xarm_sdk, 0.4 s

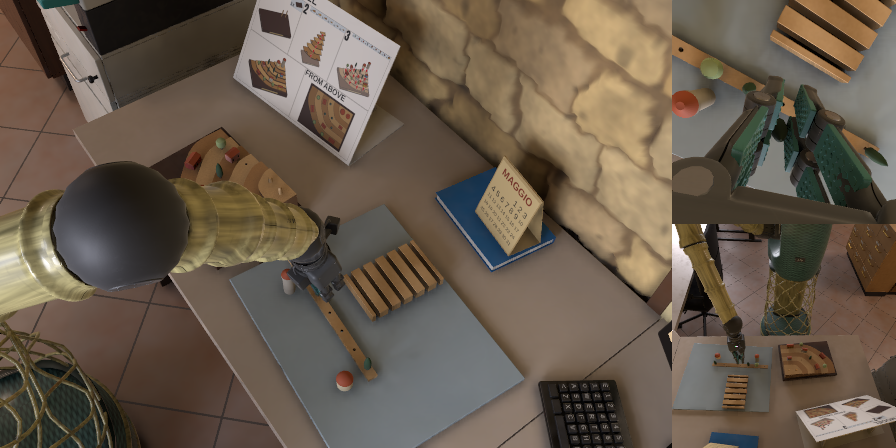R 752 -306 113, 26 6 -96, 22 -98 0, 13. Base. Camera 427 -887 1217, 30 51 -81, 86 -52 0
arm.set_servo_cartesian([752.5, -306.4, 112.6, 179.8, -15.3, 12.7])
arm.set_gripper_position(96)
base.move(0.0, 0.0, 0.0)

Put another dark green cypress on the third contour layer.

arm.set_servo_cartesian([735.6, -218.9, 136.1, 180.1, -15.0, 9.3])
arm.set_gripper_position(0)
base.move(0.1, 0.1, 0.0)
